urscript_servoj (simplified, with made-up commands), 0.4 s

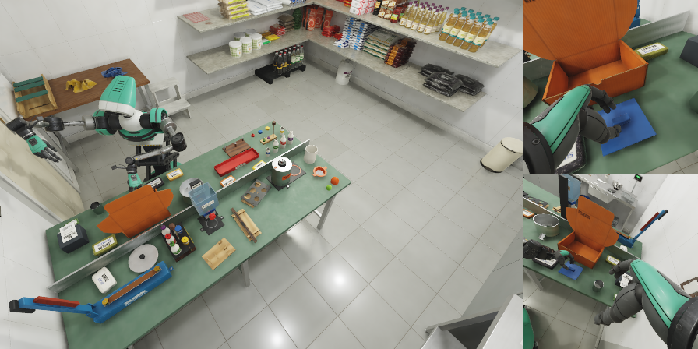R joints 139 47 -87 64 120 -91 -2, 559 -236 1222, -13 21 -97, 83 56 1, 86, tips 15 -4 124, 23 97 125, 6 97 125, -10 40 67, -22 39 60. L joints 101 39 -92 109 44 -78 119, 600 64 880, 24 -35 -91, -83 -56 0, 32, tips 15 -24 124, 24 -71 126, 6 -70 125, -10 -40 66, -22 -39 60. Torso joints 166. Base. Camera 1588 891 2216, -64 4 -77, 5 100 1
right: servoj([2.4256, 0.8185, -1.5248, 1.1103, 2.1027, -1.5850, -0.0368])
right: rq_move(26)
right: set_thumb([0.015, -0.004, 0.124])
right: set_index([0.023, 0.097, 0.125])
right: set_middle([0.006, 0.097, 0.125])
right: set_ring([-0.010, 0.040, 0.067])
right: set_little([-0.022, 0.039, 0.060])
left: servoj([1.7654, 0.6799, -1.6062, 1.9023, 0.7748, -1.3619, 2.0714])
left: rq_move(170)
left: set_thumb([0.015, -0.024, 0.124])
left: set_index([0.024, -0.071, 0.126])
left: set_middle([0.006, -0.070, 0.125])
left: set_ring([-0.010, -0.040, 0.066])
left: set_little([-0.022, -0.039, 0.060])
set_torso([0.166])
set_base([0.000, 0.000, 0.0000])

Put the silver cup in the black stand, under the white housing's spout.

right: servoj([2.3807, 0.9479, -1.6194, 1.4763, 1.9644, -1.2569, 0.3634])
right: rq_move(82)
right: set_thumb([0.015, 0.013, 0.125])
right: set_index([0.023, 0.087, 0.126])
right: set_middle([0.006, 0.086, 0.125])
right: set_ring([-0.010, 0.040, 0.064])
right: set_little([-0.021, 0.039, 0.058])
left: servoj([1.7179, 0.6350, -1.6280, 1.8526, 0.7186, -1.3347, 2.0989])
left: set_thumb([0.015, -0.023, 0.124])
left: set_middle([0.006, -0.070, 0.126])
left: set_ring([-0.010, -0.041, 0.066])
left: set_little([-0.021, -0.039, 0.060])
